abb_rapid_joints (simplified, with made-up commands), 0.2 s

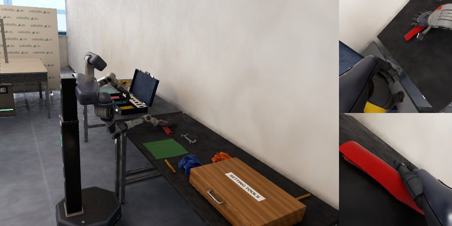R joints -50 41 39 61 -54 -38 34, 668 23 823, 43 -2 -90, 90 -6 43, 31, tips 57 103 75, 27 143 97, 4 154 102, -18 145 97, -40 123 86. L joints 85 80 -58 131 81 -90 33, 367 272 1033, 0 0 -100, -99 14 0, 25, tips 15 -27 124, 21 -66 125, 4 -67 125, -13 -67 121, -28 -69 109. Torso joints 534. Base. Camera -304 -1887 1799, 43 83 -35, 90 -43 8
T_ROB_R: MoveAbsJ [-50.3,41.0,38.7,61.5,-54.0,-38.3,34.3], v10, fine, tool0;
T_ROB_R: g_MoveTo 30.7;
T_ROB_R: Set_thumb [57.5,102.8,75.1];
T_ROB_R: Set_index [26.6,143.2,97.1];
T_ROB_R: Set_middle [4.4,153.9,101.8];
T_ROB_R: Set_ring [-18.0,144.8,97.1];
T_ROB_R: Set_little [-39.6,122.5,85.6];
T_ROB_L: MoveAbsJ [84.6,80.2,-58.0,130.7,81.4,-90.2,32.9], v10, fine, tool0;
T_ROB_L: g_MoveTo 24.5;
T_ROB_L: Set_thumb [15.1,-26.9,124.0];
T_ROB_L: Set_index [21.1,-66.2,125.1];
T_ROB_L: Set_middle [4.0,-66.8,125.0];
T_ROB_L: Set_ring [-12.5,-67.1,121.3];
T_ROB_L: Set_little [-27.8,-69.0,109.2];
Set_torso [533.8];
Set_base [0.0,0.0,0.0];

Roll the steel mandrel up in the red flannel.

T_ROB_R: MoveAbsJ [-50.2,40.9,38.6,61.0,-54.6,-38.1,34.6], v20, fine, tool0;
T_ROB_R: g_MoveTo 30.8;
T_ROB_R: Set_thumb [56.4,103.8,75.2];
T_ROB_R: Set_index [26.5,142.9,97.3];
T_ROB_R: Set_middle [4.4,153.8,101.9];
T_ROB_R: Set_ring [-18.1,145.1,96.4];
T_ROB_L: MoveAbsJ [84.5,80.2,-58.0,130.6,81.4,-90.2,33.0], v10, fine, tool0;
T_ROB_L: g_MoveTo 24.9;
T_ROB_L: Set_thumb [14.5,-26.2,124.0];
T_ROB_L: Set_index [21.1,-66.1,125.1];
T_ROB_L: Set_middle [3.7,-67.4,124.9];
T_ROB_L: Set_little [-27.6,-68.9,108.8];
Set_base [0.0,-0.2,0.0];
